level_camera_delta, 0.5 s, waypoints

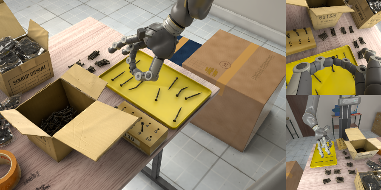R -5 653 731, -58 81 -13, -44 -18 88, 0, tips 0 -12 158, 30 94 176, 0 8 160, -30 100 175. Camera 1487, 3 72 70, 100 -4 0

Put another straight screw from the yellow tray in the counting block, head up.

R483465414461503556500t500504497i500500500m500496498r500500500
